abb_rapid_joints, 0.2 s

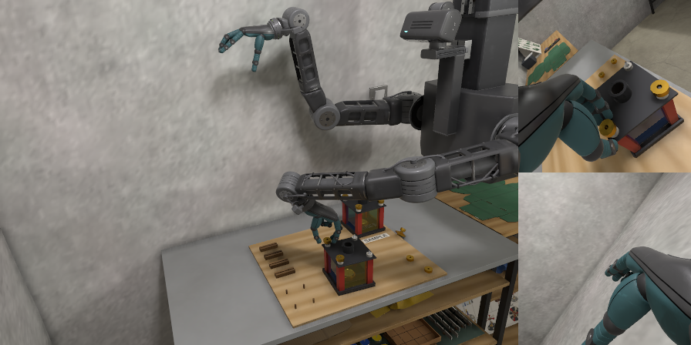R joints 88 13 -10 81 11 -94 8, 666 -286 709, 59 -6 -80, 80 -7 59, 96, tips 15 -12 123, 21 106 124, 4 106 125, -13 107 122. L joints 81 -8 -94 38 108 -111 -143, 516 -23 147, 1 0 -100, 98 -20 1, 30, tips 15 -24 124, 25 -69 125, 6 -69 125, -10 -42 58. Torso joints 358. Base. Camera 970 881 830, -25 -88 -39, -94 31 -10
T_ROB_R: MoveAbsJ [87.9,13.4,-9.5,81.0,10.5,-94.1,7.8], vmax, fine, tool0;
T_ROB_R: g_MoveTo 96.0;
T_ROB_R: Set_thumb [14.9,-12.0,123.1];
T_ROB_R: Set_index [21.1,105.7,124.2];
T_ROB_R: Set_middle [3.9,106.3,125.3];
T_ROB_R: Set_ring [-12.5,106.7,121.6];
T_ROB_L: MoveAbsJ [80.7,-8.0,-93.9,37.9,107.7,-111.0,-142.7], vmax, fine, tool0;
T_ROB_L: g_MoveTo 30.2;
T_ROB_L: Set_thumb [14.8,-23.8,123.9];
T_ROB_L: Set_index [24.7,-69.0,125.4];
T_ROB_L: Set_middle [5.5,-69.0,125.4];
T_ROB_L: Set_ring [-10.2,-42.0,57.9];
Set_torso [358.1];
Set_base [0.0,0.0,0.0];

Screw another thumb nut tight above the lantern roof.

T_ROB_L: MoveAbsJ [79.2,1.6,-89.8,48.3,114.3,-99.9,-116.9], vmax, fine, tool0;
T_ROB_L: g_MoveTo 32.5;
T_ROB_L: Set_thumb [14.8,-23.1,124.9];
T_ROB_L: Set_index [23.8,-70.6,125.4];
T_ROB_L: Set_middle [6.5,-70.3,125.4];
T_ROB_L: Set_ring [-10.2,-41.2,62.9];
Set_base [0.1,0.0,0.0];
